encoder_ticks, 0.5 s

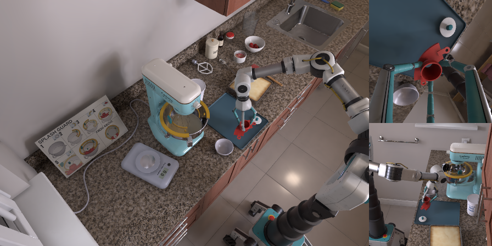R joints 101 30 -124 75 -63 78 35, 529 -138 88, -27 -1 -96, -96 -1 27, 51, tips 0 -30 198, 27 17 199, -28 16 199. Torso joints 474. Base. Camera 206 671 1296, 40 -40 -83, -71 -70 0
3194,2385,641,2904,1329,2935,2451,51,0,-30,198,27,17,199,-28,16,199,474,0,0,2048

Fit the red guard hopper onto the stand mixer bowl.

3211,2389,648,2910,1336,2954,2454,36,0,-12,193,2,1,191,-2,2,190,474,0,0,2048
